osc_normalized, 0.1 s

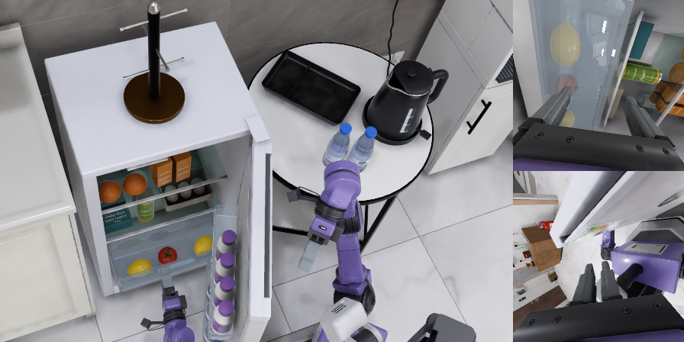R 242 -92 848, 1 70 -71, 2 -71 -70, 14. L 622 -154 207, 62 -78 -4, 3 -2 100, 90. Camera 265 594 2305, 10 -50 -86, -91 -39 12

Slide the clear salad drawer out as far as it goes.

[0.000, 0.001, 0.000, 0.000, 0.000, 0.001, 0.71, -0.017, 0.080, 0.030, 0.000, 0.000, 0.001, -0.99]
